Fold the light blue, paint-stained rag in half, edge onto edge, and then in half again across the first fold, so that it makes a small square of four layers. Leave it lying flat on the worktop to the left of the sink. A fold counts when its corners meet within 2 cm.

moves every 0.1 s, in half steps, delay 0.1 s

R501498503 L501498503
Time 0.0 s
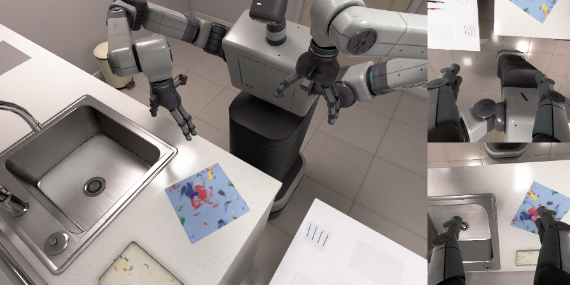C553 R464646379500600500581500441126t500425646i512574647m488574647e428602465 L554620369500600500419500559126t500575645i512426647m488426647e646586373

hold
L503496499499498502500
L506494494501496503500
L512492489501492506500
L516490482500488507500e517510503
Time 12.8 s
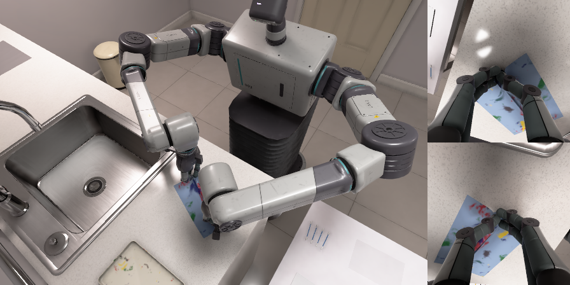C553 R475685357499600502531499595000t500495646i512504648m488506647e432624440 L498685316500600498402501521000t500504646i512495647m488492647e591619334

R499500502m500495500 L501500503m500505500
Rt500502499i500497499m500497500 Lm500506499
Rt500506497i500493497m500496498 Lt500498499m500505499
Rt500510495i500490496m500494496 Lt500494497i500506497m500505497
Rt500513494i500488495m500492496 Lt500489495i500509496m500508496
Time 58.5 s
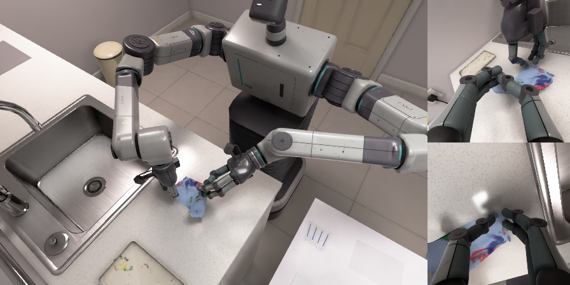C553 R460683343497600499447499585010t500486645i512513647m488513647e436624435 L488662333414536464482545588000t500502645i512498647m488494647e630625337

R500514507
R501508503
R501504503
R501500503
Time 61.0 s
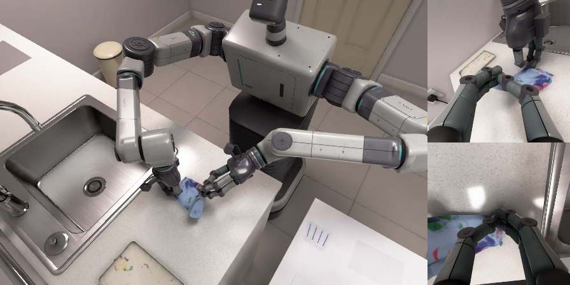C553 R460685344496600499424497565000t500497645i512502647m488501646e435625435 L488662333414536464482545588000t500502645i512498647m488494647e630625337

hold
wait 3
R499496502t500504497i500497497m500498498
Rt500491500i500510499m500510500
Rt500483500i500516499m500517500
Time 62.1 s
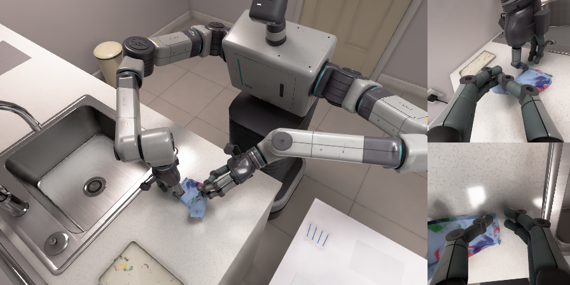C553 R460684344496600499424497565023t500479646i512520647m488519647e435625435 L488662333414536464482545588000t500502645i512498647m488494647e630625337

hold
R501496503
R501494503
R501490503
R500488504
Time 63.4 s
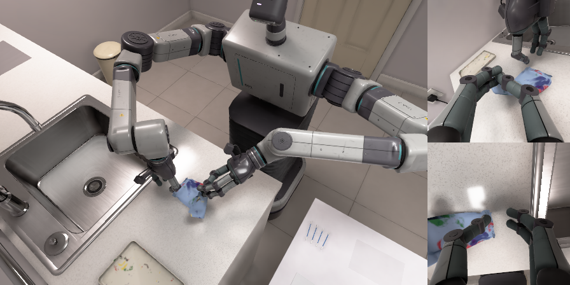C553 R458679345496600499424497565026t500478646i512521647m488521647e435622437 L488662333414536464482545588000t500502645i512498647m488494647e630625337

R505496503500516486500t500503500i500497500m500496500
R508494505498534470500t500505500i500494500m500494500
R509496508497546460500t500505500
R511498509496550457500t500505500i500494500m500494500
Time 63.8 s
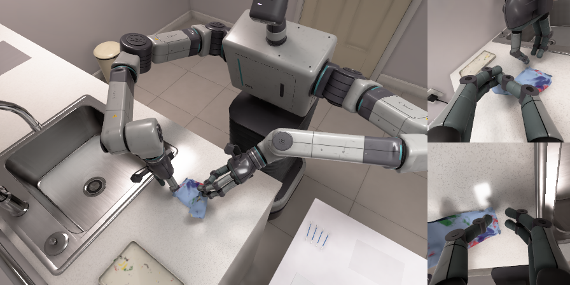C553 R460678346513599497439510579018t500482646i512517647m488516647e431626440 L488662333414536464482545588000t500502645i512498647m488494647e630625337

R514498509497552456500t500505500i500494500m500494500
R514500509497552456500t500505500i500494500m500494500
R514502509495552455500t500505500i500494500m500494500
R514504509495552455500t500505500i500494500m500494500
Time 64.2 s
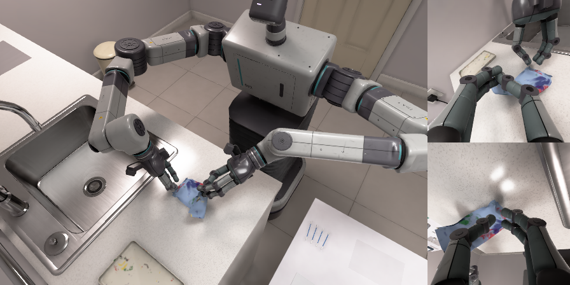C553 R463679347540590485479526594006t500488646i512510647m488510647e423635449 L488662333414536464482545588000t500502645i512498647m488494647e630625337

R512506510497550456500t500505500i500494500m500494500
R514510509497544460500t500505500m500496499
R514514504497528475500t500502499i500497499m500497499
R513518499t500506498i500495498m500495498e498514503
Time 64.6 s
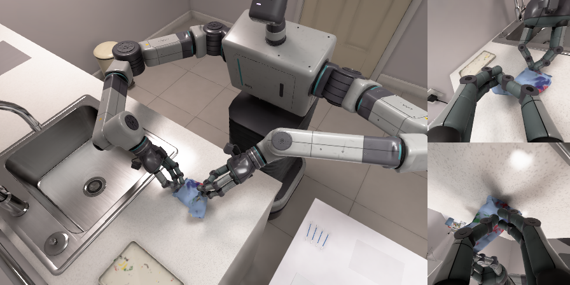C553 R466681347556577468515528595000t500493645i512505647m488505647e417644459 L488662333414536464482545587000t500502645i512498647m488494647e630625337

R510516495t500509496i500492497m500492497
R508512495t500510495i500492496m500492496
R504506500t500507496i500494497m500493497
Rt500508496i500493497m500492497
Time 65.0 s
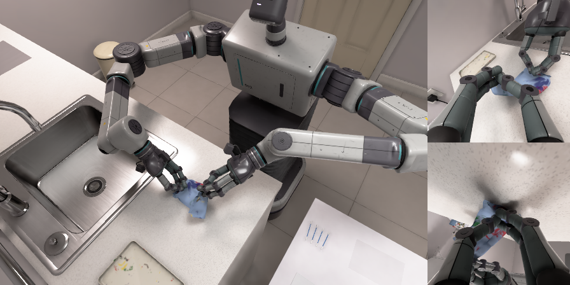C553 R468684346556576468516528595000t500495644i512502646m488502646e418644458 L488662333414536464482545588000t500502645i512498647m488494647e630625337

Rt500508496
hold
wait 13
R502500501 L496498507497500498500
R502502501 L488498511494502494500
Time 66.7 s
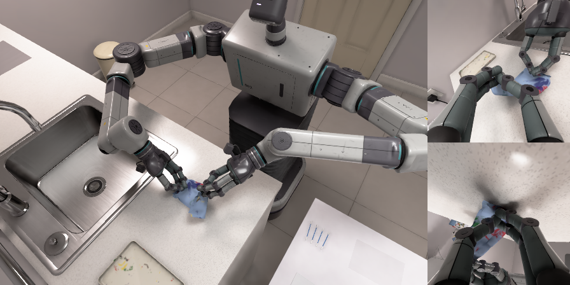C553 R468684346556576468516528595000t500495644i512502646m488502646e418644458 L488662333414536464482545587000t500502645i512498647m488494647e630625337

L479496518492502490500
L476496520490502486500
L473498523482506477500
L474502526475512468500e439448504
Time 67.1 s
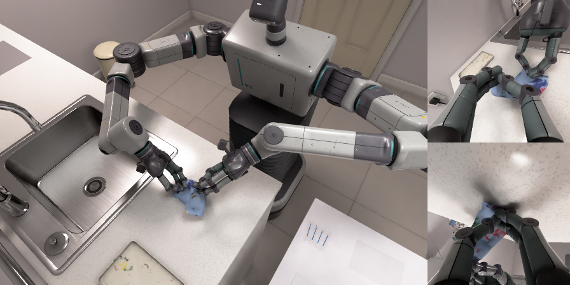C553 R468684346556576468516528595000t500495644i512501646m488501646e418645458 L484663336416540463488552584000t500502645i512498647m488494647e621620336

L472504530470512462500e426440508
L472508530466510460500e417442512
L472512530465510459500e408444518
L475516529463510460500
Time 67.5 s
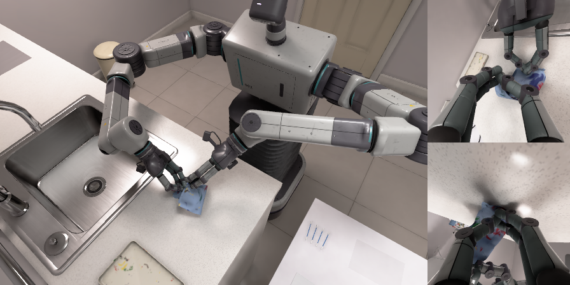C553 R468684346556576468516528595000t500495644i512501646m488501646e418644458 L478665342426554459511570570000t500502645i512498647m488494647e606607339

L480516528466508464500
L486516522471506470500
L492512516478506479500
L497506512486504489500
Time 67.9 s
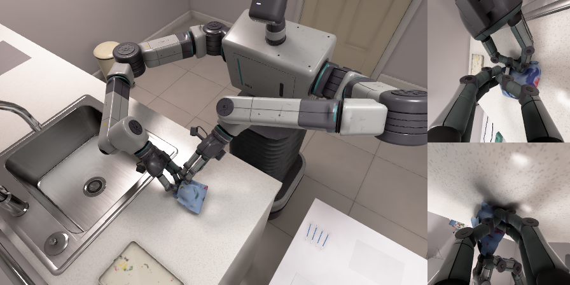C553 R468684346556576468516528595000t500495644i512501645m488501646e418645458 L474669346438560450533579552000t500503646i512498647m488494647e592600343

L501500506494502494500
L502498501
L502498501500500500500
L502498501
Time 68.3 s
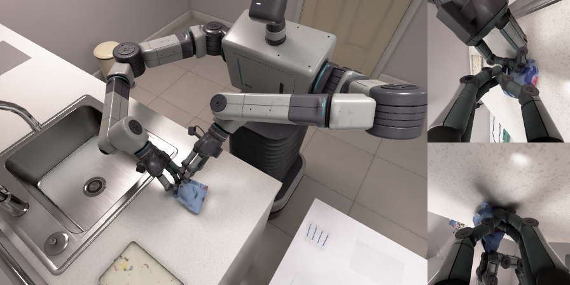C553 R468684346556576468516528595000t500495644i512501645m488501646e418645458 L474670347439560448537579548000t500503646i512498647m488494647e590599344

hold
hold
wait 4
L506506506491504492500
R501498503 L510514511484506485500
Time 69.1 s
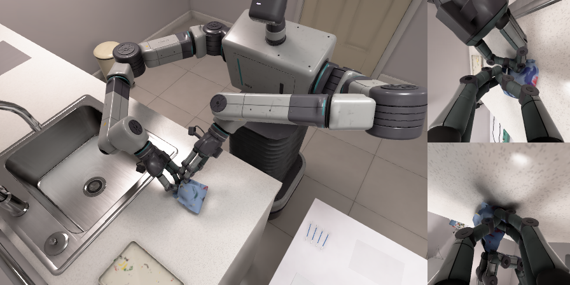C553 R468684346556576468516528595000t500495644i512501645m488501646e418645458 L474670347439560448537580548000t500503646i512498647m488494647e589599344

R498494503 L510512514484506485500
R494488506 L507506511487506487500
R480482513 L503506511487508487500
R461478525 L499510513484510485500e469488516
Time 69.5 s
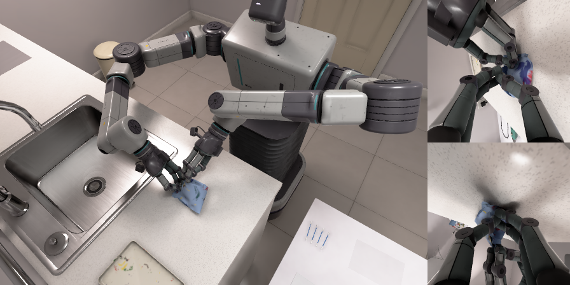C553 R466683347556576468516528595000t500495644i512501646m488501646e417644460 L475673349443560444548580536000t500503646i512498647m488494647e585597347

R443470542 L495516518479512480500
R436458557 L493520522477516473500
R431448568 L494524525476522471500
R429442571t500505498i500497498m500497498 L497522524477526469500
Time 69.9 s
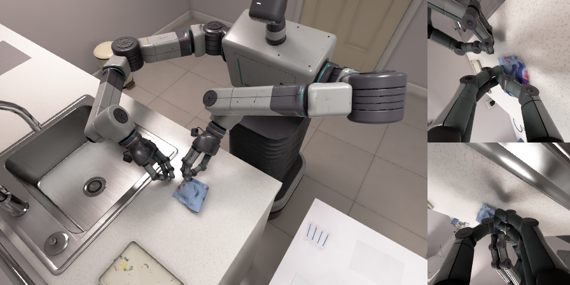C553 R454677356556576468516529594000t500495644i512501646m488501646e414642471 L474677353447560440564575519000t500503646i512498647m488494647e577594352

R436444568t500501500i500501500m500500499 L503520518482524472500
R449448562 L504514512488518478500
R463458548i500499500 L506510509493512484500
R477470533 L505506508496508491500
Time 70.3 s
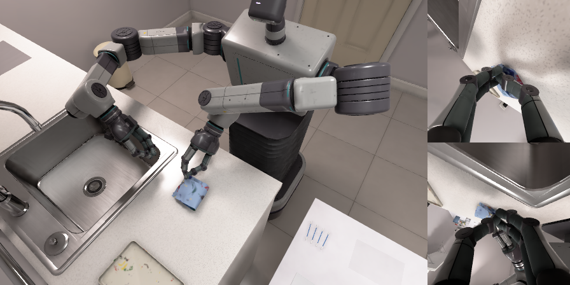C553 R441666370556576467516529594000t500495645i512503646m488503646e412640482 L474681356449563441578563500000t500503646i512498647m488494647e573593354

R490484515i500498499
hold
L503498499500500500500
hold
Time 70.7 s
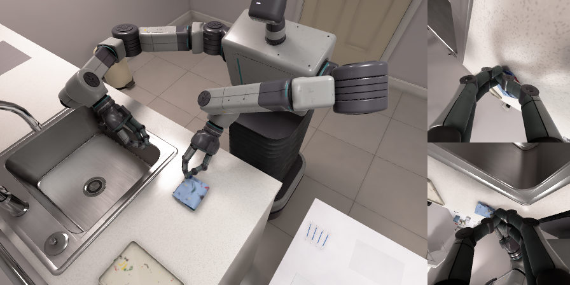C553 R439664373556576468516528595000t500495645i512503646m488503646e412640484 L474682357450564442580560497000t500503646i512498647m488494647e573593354

hold
hold
R506496502
R507496500
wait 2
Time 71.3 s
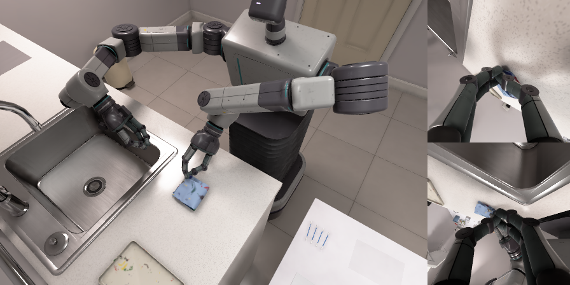C553 R439663373556576468516528595000t500495645i512503646m488503646e412640484 L474682357450564442580560497000t500503646i512498647m488494647e573593354

hold
L504492500494500506500
L504486500487500509500
L504482500482500514500
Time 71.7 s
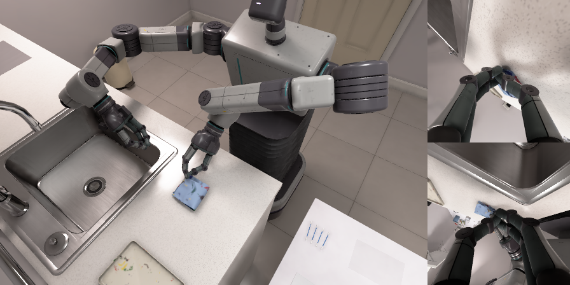C553 R439664373556576468516528595000t500495645i512503646m488503646e412640484 L474681357448560439578563495000t500503646i512498647m488494647e573592355

L502482501479502518500
L502486501479506518500
L503490499482510514500
L503494499489508510500
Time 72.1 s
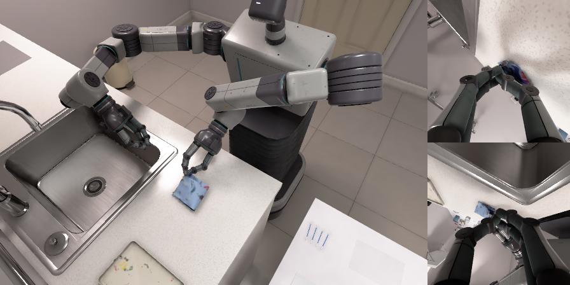C553 R439663373556576468516528595000t500495645i512503646m488503646e412640484 L474678357439544434570570482000t500503646i512498647m488494647e570590358

Le497498505
Re500494496
hold
hold
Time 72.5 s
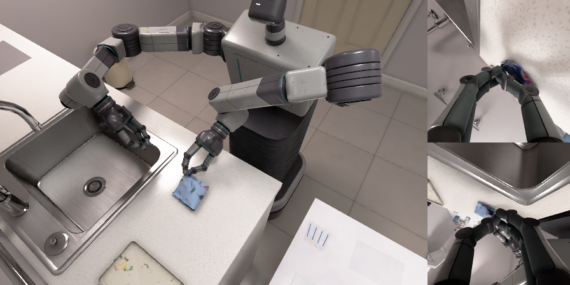C553 R439663373556576468516528595000t500495645i512503646m488503646e412639484 L474678356437542434568571480000t500503646i512498647m488494647e570589359

hold
hold
hold
L506486499509500513500
L512476496520500524500
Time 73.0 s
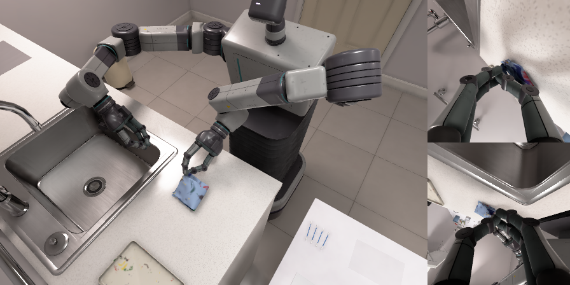C553 R439664373556576468516528595000t500495645i512503646m488503646e412639484 L474677356436541435566573482000t500503646i512498647m488494647e571589358

L517470492524500529500
L519470488524500529500
L520472487524500529500
L519476488522500528500
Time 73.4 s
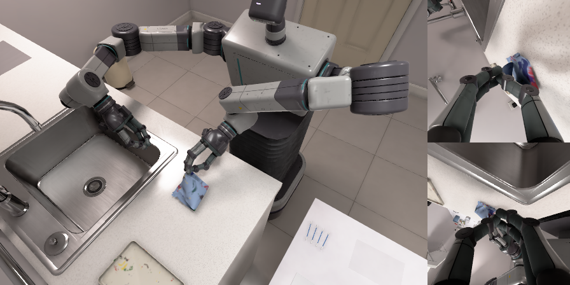C553 R439663373556576468516528595000t500495645i512503646m488503646e412639484 L477671354428538442549587496000t500502646i512498647m488494647e585592350

L513484494514500518500
hold
L502496501
hold
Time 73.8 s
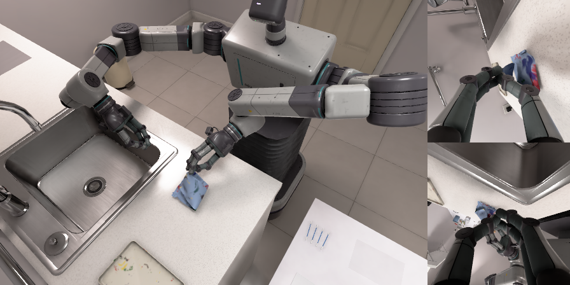C553 R439663373556576468516528595000t500495645i512503646m488503646e412639484 L478670353425536445542591502000t500502646i512498647m488494647e590594348

hold
hold
R511498493517518492500
R518500486535538482500t500497500i500504500m500503500
R527504477553556472500t500485501i500516501m500515501
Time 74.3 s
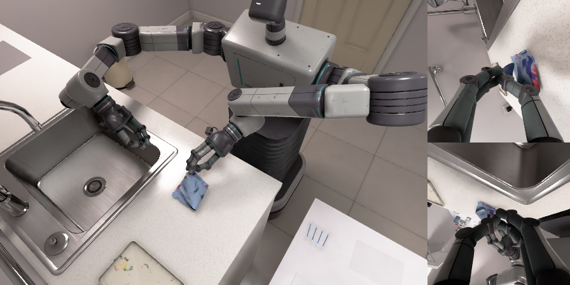C553 R440664372557576469525520595000t500494645i512503646m488503646e412638482 L478670353425536445542591502000t500502646i512498647m488494647e590594348

R531506473563568467500t500478501i500525501m500522501
R536508469570576464500t500477500i500524500m500524500
R535510467570578464500e510486454
R535512467571578462500m500509500e511488457
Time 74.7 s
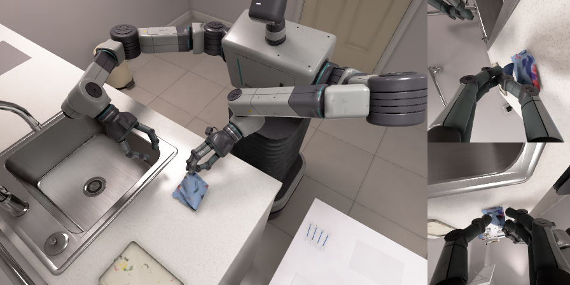C553 R446666366561575475566470569036t500473646i512526647m488525647e414636473 L478670353425536445542591502000t500502646i512498647m488494647e589594348

R536512469571576462500t500498500i500503500
R539514468570576464500
R541516465571578462500
R541518465571578462500
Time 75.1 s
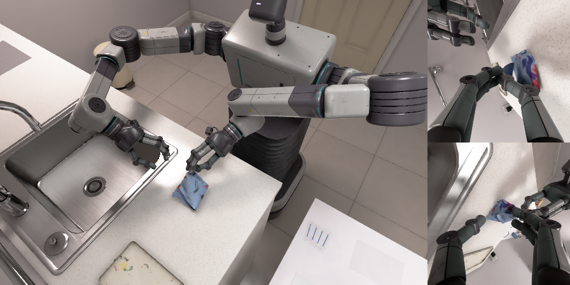C553 R454669359568570477572431502045t500468645i512531646m488530647e415635467 L478670353425536445542591502000t500502646i512498647m488494647e589594348

R541520465571578462500
R541520465570578464500e510494473
R540520466566572466500e510492476
R535518470555562469500e508496479
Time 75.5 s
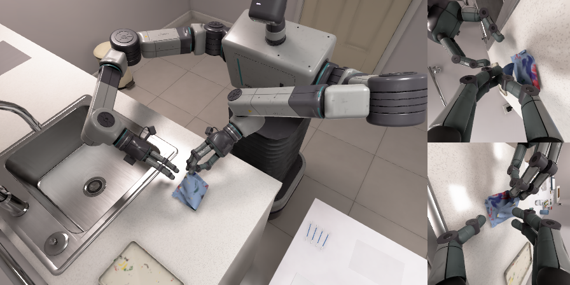C553 R462673351571564472535433435045t500469645i512531646m488530647e417633462 L478670353425536445542591502000t500502646i512498647m488494647e589594348

R528514478541546476500
R515506488522526488500
hold
hold
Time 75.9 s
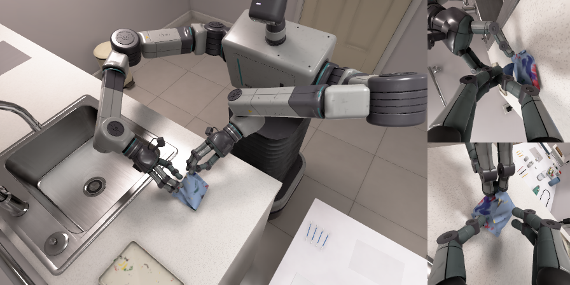C553 R466676347572562468505449414045t500469645i512531646m488530647e418633460 L478670353425536445542591502000t500502646i512498647m488494647e589594348

hold
hold
hold
R504498505501514498500
R505498508503530495500
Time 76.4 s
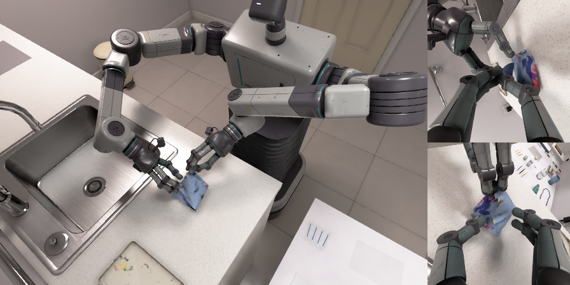C553 R466676347572562467504449414045t500469645i512531646m488530647e417633462 L478670353425536445542591502000t500502646i512498647m488494647e589594348

R504498509504536493500
R504500509504538493500
R505500508503538495500
R506500506503536495500
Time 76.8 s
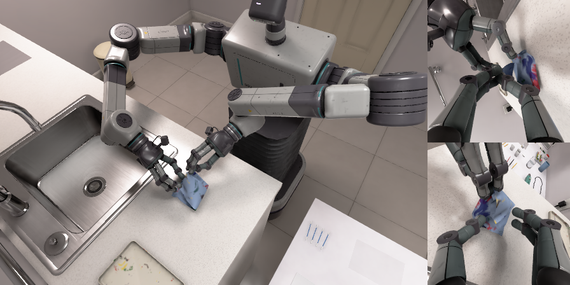C553 R466677348564560451479452415045t500469645i512531646m488530647e415631471 L478670353425536445542591501000t500502646i512498647m488494647e590594348

R510498499502534494500
R516500489500532493500e504476505
R517500480500524496500e510468488
R515502476501516498500e514466474
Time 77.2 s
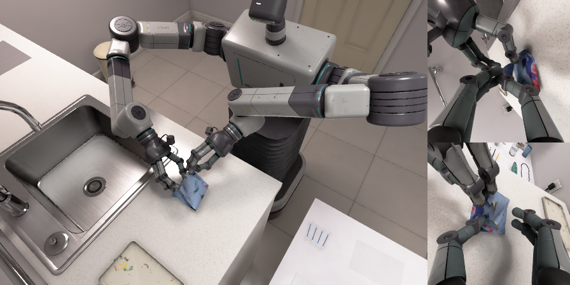C553 R468677346553557438457455422045t500469645i512531646m488530647e416626473 L478670353425536445542591502000t500502646i512498647m488494647e589594348

R509500475
R504500479500502500500
R500498486
R495496492
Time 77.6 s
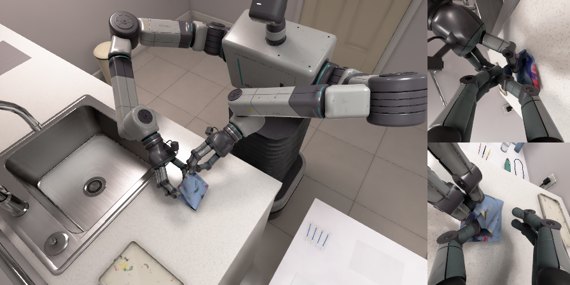C553 R469678341550558435453455424045t500469645i512531646m488530647e417623469 L478670353425536445542591502000t500502646i512498647m488494647e589594348

R499496497500500500500
hold
hold
hold
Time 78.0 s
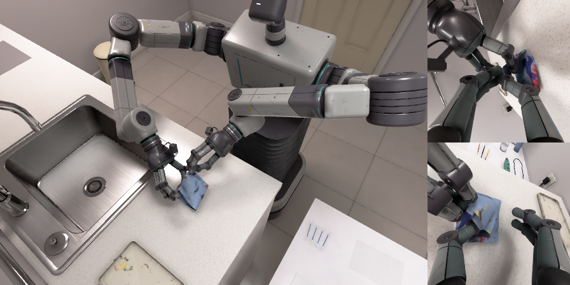C553 R469678340550557435453455424045t500469645i512531646m488530647e417623468 L478670353425536445542591502000t500502646i512498647m488494647e590594348

R497498498
R493498496
R488496493
R484496495
R482498498
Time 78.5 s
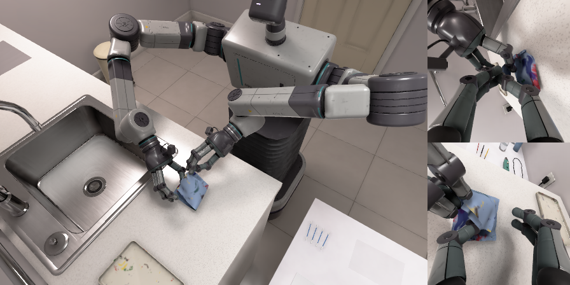C553 R467678339550557435453455424045t500469645i512531646m488530647e417624468 L478670353425536445542591502000t500502646i512498647m488494647e590594348

R478498501
R480496502
R483496504
R492496502
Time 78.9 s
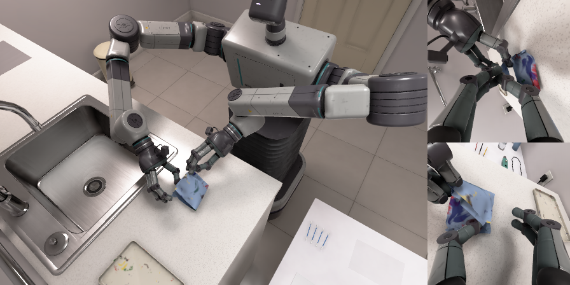C553 R462678339550557435453455424045t500469645i512531646m488530647e417625469 L478670353425536445542591502000t500502646i512498647m488494647e590594348

hold
hold
hold
R500498500 L497504505493500493500
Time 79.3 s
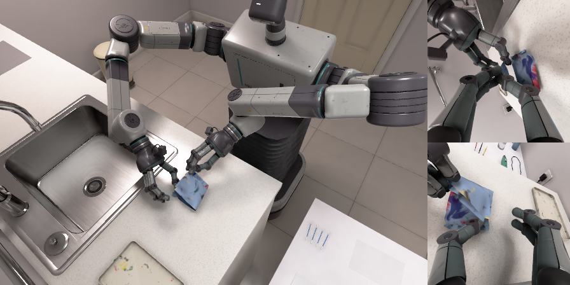C553 R461678339550557435453455424045t500469645i512531646m488530647e417625469 L478670353425536445542591502000t500502646i512498647m488494647e590594348

R497500501 L491510511485500483500
R493500500 L484518514478500474500
R491500499 L483522515475500468500
R492498497 L484526514476502463500
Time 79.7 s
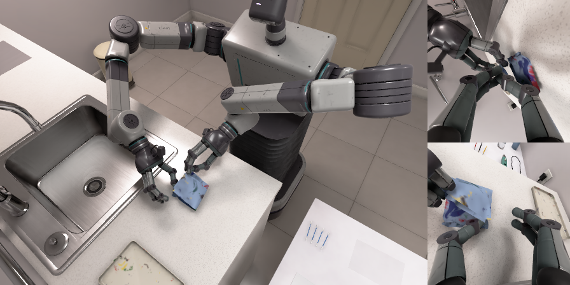C553 R460678338550557435453455424045t500469645i512531646m488530647e416626469 L475674355431540440556582489000t500503646i512498647m488494647e579591353

R493498496 L490526512481504462500
R495498497 L495524508497508467500
R498500499 L498520506514510474500
R501500498 L501514503520506479500
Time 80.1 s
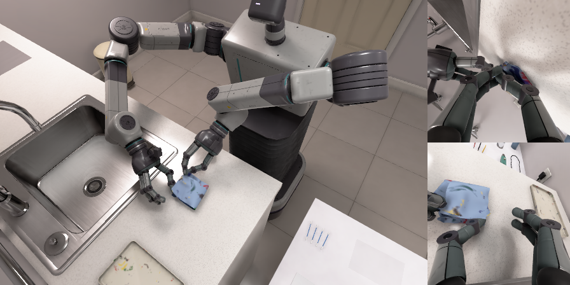C553 R458679338550557435453455424045t500469645i512531646m488530647e416627468 L473680357439553441573566483000t500503646i512498647m488494647e574589357

R501500498 L502510501518502483500
R499498502 L502506501512500489500
R494498506 L504502500509500494500
R493498507
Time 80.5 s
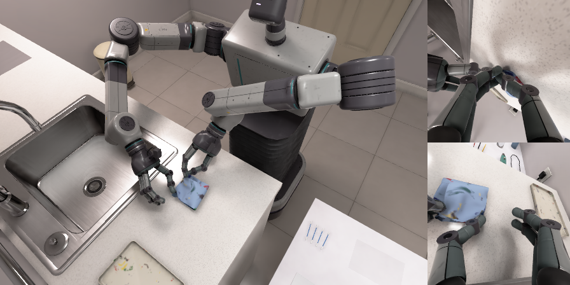C553 R457679338550557435453455424045t500469645i512531646m488530647e416627469 L473682358444564447579560489000t500502646i512498647m488494647e576591355

R489498510
R486496510 L502498501
R484494511
R479488515
